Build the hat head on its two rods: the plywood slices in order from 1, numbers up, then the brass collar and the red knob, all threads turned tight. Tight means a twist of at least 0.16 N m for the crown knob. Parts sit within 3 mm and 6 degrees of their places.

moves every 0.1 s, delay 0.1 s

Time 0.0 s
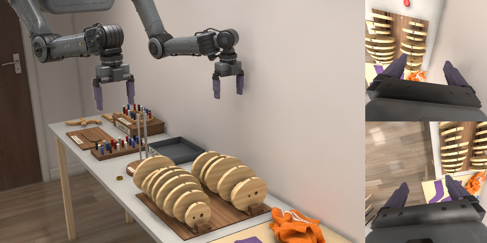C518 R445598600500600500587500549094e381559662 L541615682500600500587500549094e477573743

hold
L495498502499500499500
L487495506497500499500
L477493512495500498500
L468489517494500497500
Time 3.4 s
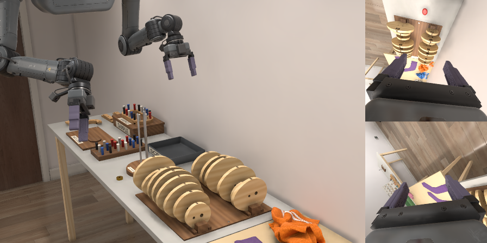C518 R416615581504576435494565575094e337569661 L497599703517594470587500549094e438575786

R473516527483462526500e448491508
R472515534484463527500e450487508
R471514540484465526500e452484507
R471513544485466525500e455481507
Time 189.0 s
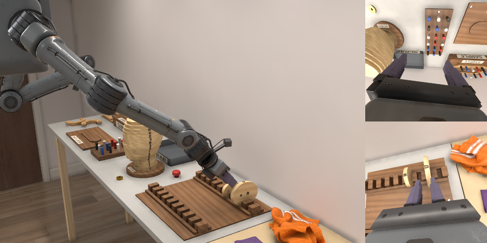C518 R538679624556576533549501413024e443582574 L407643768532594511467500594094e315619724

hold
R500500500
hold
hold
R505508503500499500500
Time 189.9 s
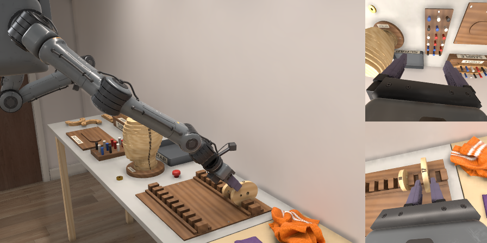C518 R542684625556576532549500413024e446585583 L407643768532594511467500594094e315619724

R502502500499500500500
R500500499
R500500500500500500476
hold
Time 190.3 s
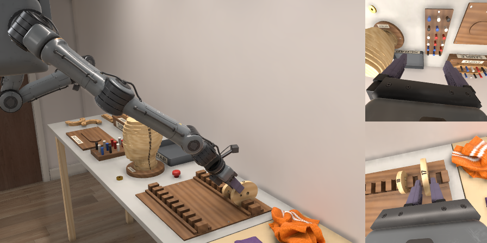C518 R544685626556576531549500413024e447586588 L407643768532594511467500594094e315619724

hold
hold
hold
hold
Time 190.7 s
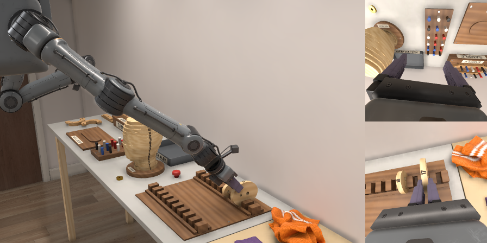C518 R544686626556576532549500413013e447586588 L407643768532594511467500594094e315619724

R500498500
R500490500
R500479500
R499469501501500501500
R496463504503500502500
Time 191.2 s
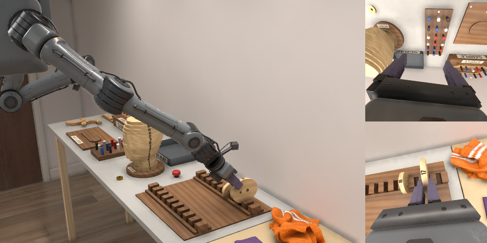C518 R544681626556576531549500413013e446584583 L407643768532594511467500594094e315619723

R489460512508500504500
R481460521513500506500e494480473
R473465529515499508500
R467470534516499509500
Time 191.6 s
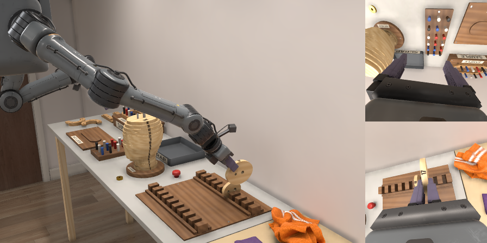C518 R539664631552576539548512413013e445575571 L407643768532594511467500594094e315619723

R463476538517500509500
R462481540517500509500
R462482541517500508500
R462481540517500508500
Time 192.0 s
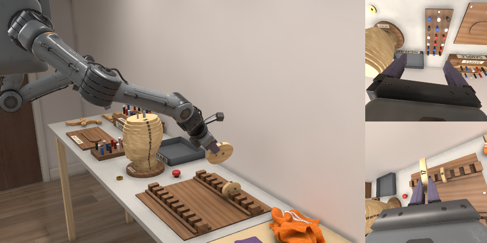C518 R523653646541571557545539419013e440573563 L407643768532594511467500594094e315619723

R462481539517500509500
R463481538517499509500
R463481539517499508500
R462481539517500508500
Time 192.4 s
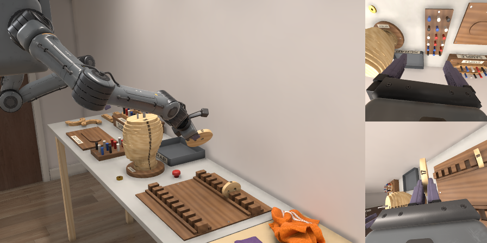C518 R506645663532560573538563432013e436574560 L407643768532594511467500594094e315619723

R462480539517500509500
R463480538517500508500
R463479538517500508500
R463480538517500509500
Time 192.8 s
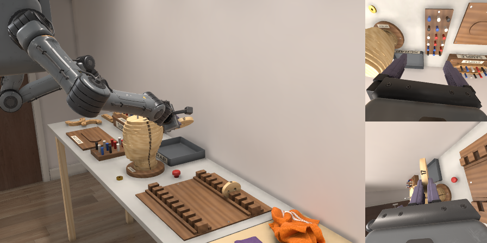C518 R488636680525544586528582450013e432579560 L407643768532594511467500594094e315619723

R463480538517500509500e494517508
R463480537517500508500
R462484538517500508500
R462491538516500508500
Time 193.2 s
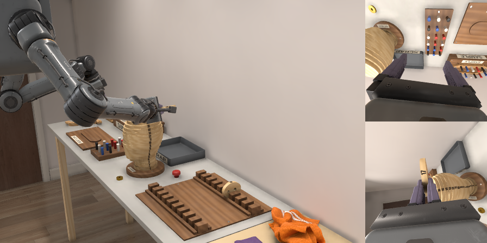C518 R472627696521524595515595473013e429587563 L407643768532594511467500594094e315619724

R465499536515500507500
R469505531513500506500
R476507523509500504500
R484507515505500503500
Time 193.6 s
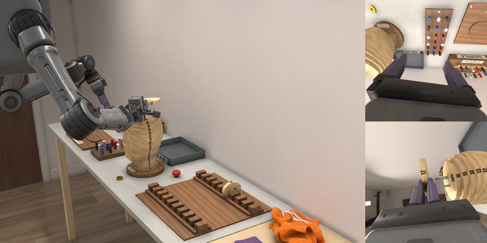C518 R456626711519505598503600494013e422600572 L407643768532594511467500594094e315619724

R491505508503500501500
R496503504
hold
R500499501500500501500
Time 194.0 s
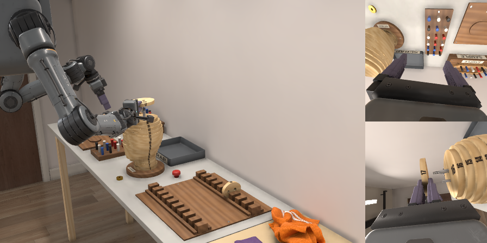C518 R451629715519500598501600500013e419605576 L407643768532594511467500594094e315619724

hold
R500500500
R500501500
R499506501
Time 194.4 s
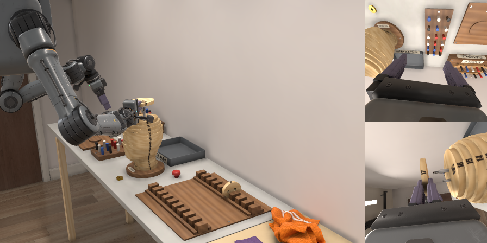C518 R450628715519500598500600500013e419605576 L407643768532594511467500594094e315619723

R498512503501501500500
R498516502
R499518501
R500517500
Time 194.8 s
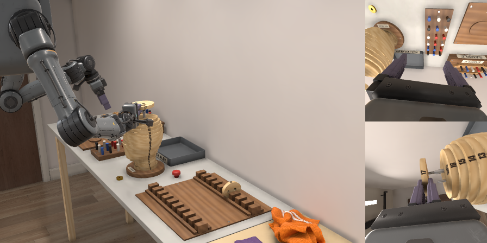C518 R450633716520499598500600501013e418607578 L407643768532594511467500594094e315619724

R500515500500500500511
R500511500
R500507500
hold
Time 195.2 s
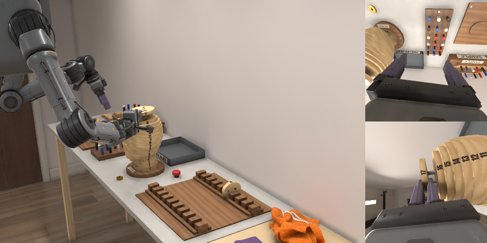C518 R450639716520499598500600501013e417608580 L407643768532594511467500594094e315619723

R500500501
hold
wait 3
R499500496
R498500492
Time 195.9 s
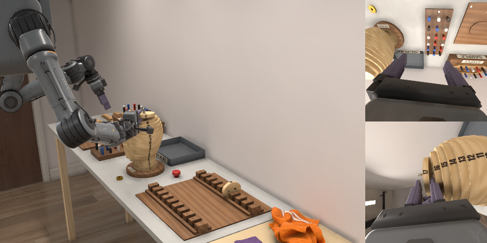C518 R450640716520500598500600500024e417608581 L407643768532594511467500594094e315619723

R497500486
R496500482
R498501480498500499500
R503502481495499498500
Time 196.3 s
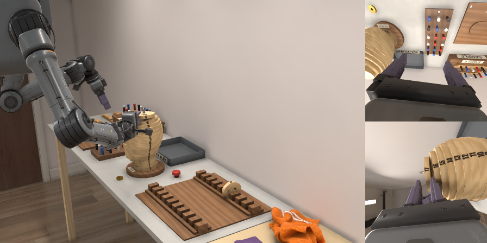C518 R449640710520500598500600500024e415606576 L407643768532594511467500594094e315619723

R512503484492499496500
R521505487488499495500
R526508486485499494500
R529510483484498493500
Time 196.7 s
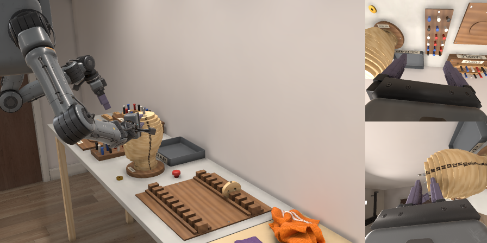C518 R454642703519510598506599488024e419601570 L407643768532594511467500594094e315619723

R530513480483498493500
R531514478483499493500
R532516475483499494500
R533518474483498494500
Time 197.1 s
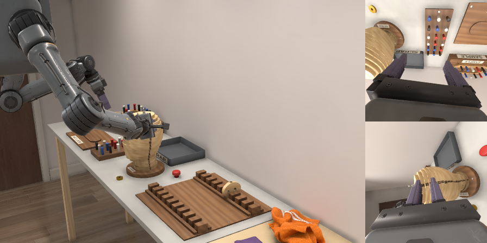C518 R467647695520532593517592465024e427593567 L407643768533594511467500594094e315619723

R535519472483498493500e517482499
R535520470483498493500
R535521468483499493500
R535522469483499493500
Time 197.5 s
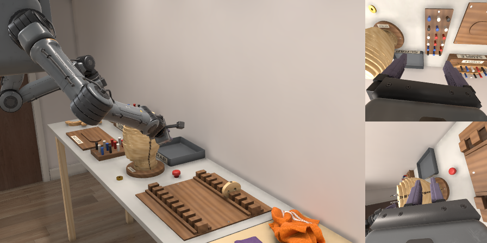C518 R483655683522552583528578444024e434586567 L407643768533594511467500594094e315619723

R535522469483498493500
R536521469483498493500
R536521468483499493500
R535521469483499494500
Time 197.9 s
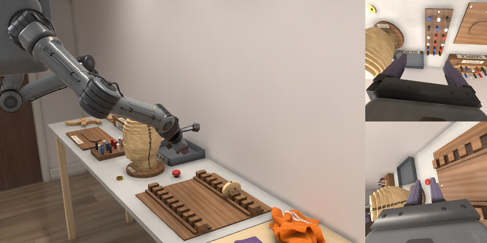C518 R499665670527568568538558427024e439582569 L407643768532594511467500594094e315619723

R534520470483499493500
R534520471483499493500
R534521471483499493500
R533521472483499493500
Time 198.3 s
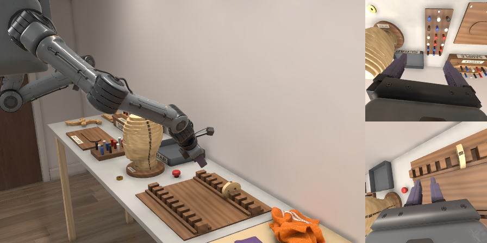C518 R515674657534579550544533417024e444581576 L407643768532594511467500594094e315619723

R531520475484499494500
R528517478485499494500
R520513484489499495500
R513508489493499497500
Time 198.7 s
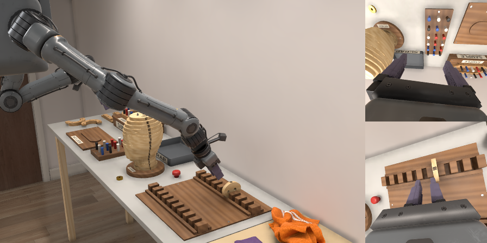C518 R529682646542585531548508413024e449582586 L407643768532594511467500594094e315619723

R507505493496500499500
R504503497497500499500
hold
R500500500
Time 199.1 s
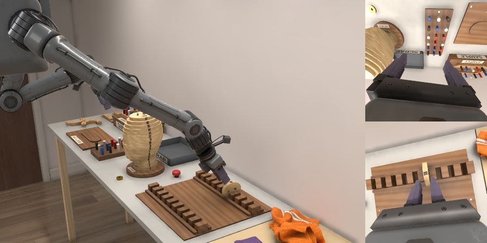C518 R533685643545586525549500413024e450583591 L407643768532594511467500594094e315619723

hold
hold
R504508501501501500500
R508515503
R509517505
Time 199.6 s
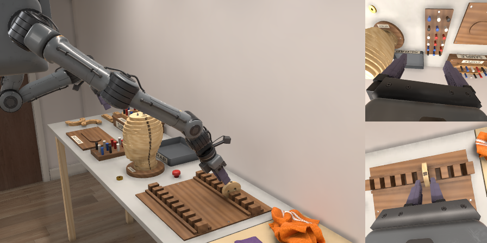C518 R534686643545586525549500413024e450583592 L407643768532594511467500594094e315619723

R508514505
R504508502
hold
R501500499
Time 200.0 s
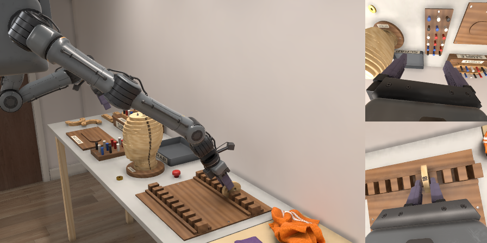C518 R537692645545586525549500413024e450587603 L407643768532594511467500594094e315619723

R501500500500500500476
R500500501
hold
hold
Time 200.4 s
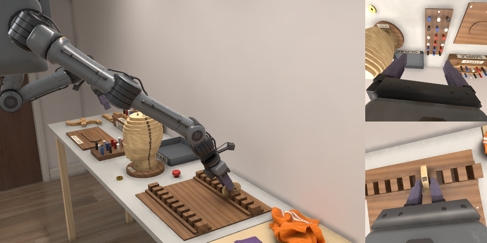C518 R537692645545586525549500413024e450587603 L407643768532594511467500594094e315619723

hold
hold
R500498500
R500489500
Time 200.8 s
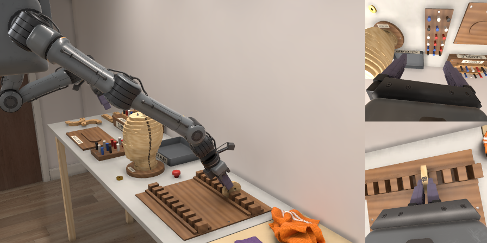C518 R537692645545586525549500413013e450587603 L407643768532594511467500594094e315619723

R500478500
R499466501502500501500
R497458504505500503500
R491456510510500506500
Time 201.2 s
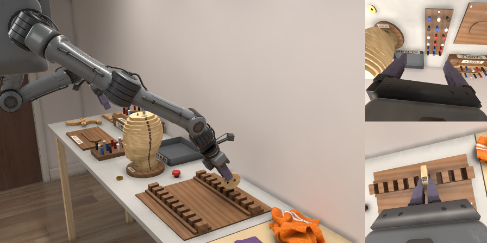C518 R536681645544586527548502412013e451582594 L407643768532594511467500594094e315619723

R485456516515500508500
R477460522517499509500
R472465526518499509500
R467472532518500510500
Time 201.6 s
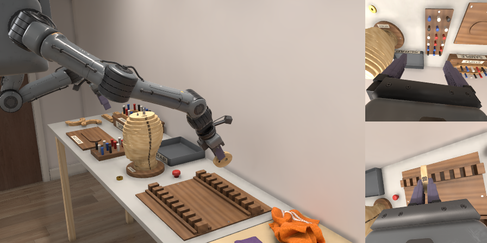C518 R528662653534583545547526416013e451575581 L407643768533594511467500594094e315619723

R462477535518500510500
R460478538518499509500
R460479538517499509500
R460479538517500509500
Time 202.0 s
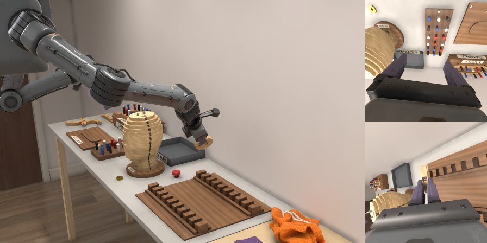C518 R511652667522573565541554426013e446576573 L407643768532594511467500594094e315619723

R460479538518500509500
R459479537518500509500
R460479537518499509500e490510496
R460479537517499509500
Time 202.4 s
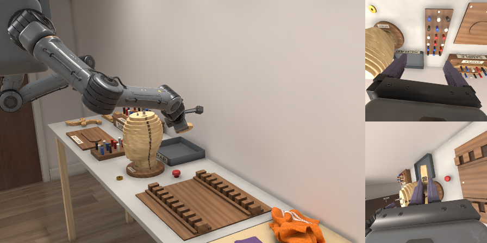C518 R493642683513556582531576443013e441580570 L407643768532594511467500594094e315619723

R461478537517500509500
R460478536518500509500
R460478536518500509500
R461478536517500509500
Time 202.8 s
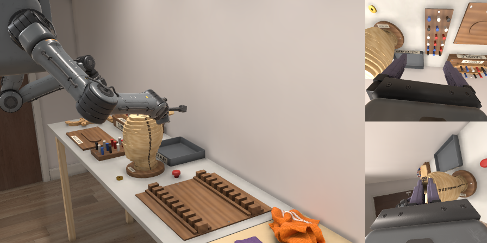C518 R475633699506534594519592465013e436586570 L407643768532594511467500594094e315619723

R462480535517500508500
R465489532517500508500
R469498528515500508500
R477504520512500506500
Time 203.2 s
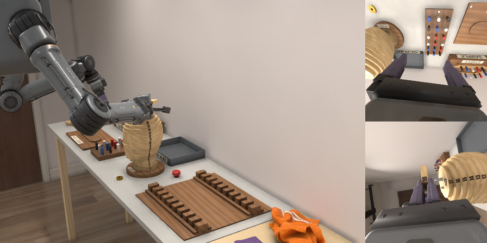C518 R458626713502511599506599489013e429597575 L407643768532594511467500594094e315619723

R485506513508500504500
R492505507504500502500
R496502504502500501500
hold
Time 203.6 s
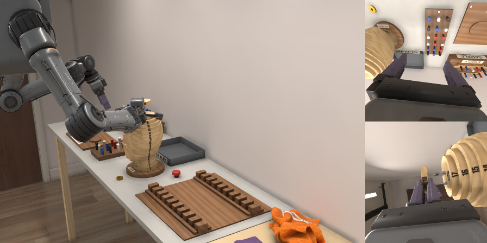C518 R452628718502501600500600499013e424604580 L407643768532594511467500594094e315619723

hold
hold
R499507501
R498515502500499499500
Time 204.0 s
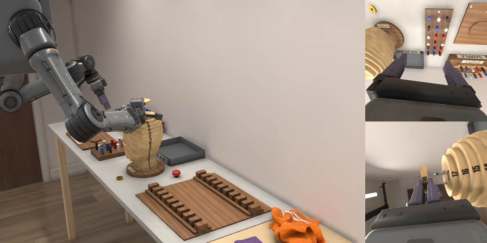C518 R452629718502500600500600500013e424604581 L407643768532594511467500594094e315619723

R498518501
R500516500500500500511
R500511500
R500506500
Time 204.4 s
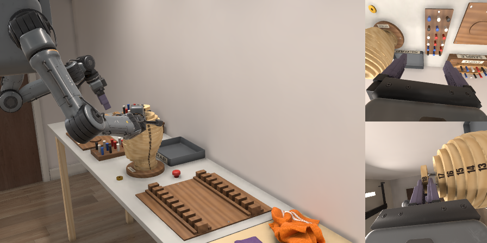C518 R452636719501500600500600500013e423606583 L407643768532594511467500594094e315619723

hold
hold
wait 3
R500500497
R500500492
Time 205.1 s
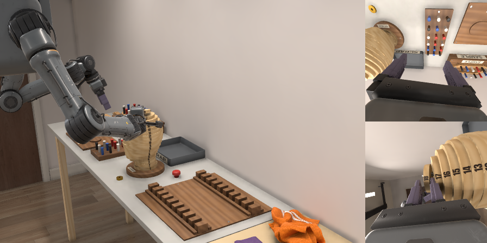C518 R451637719501500600500600500024e423606583 L407643768532594511467500594094e315619723

R499500487
R499499482500500500522
R499494474
R499488467
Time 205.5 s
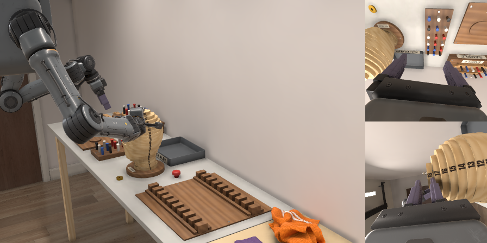C518 R451636714501500600500600500024e422604579 L407643768532594511467500594094e315619723

R498481462
R498477463
R499480471
R499487481
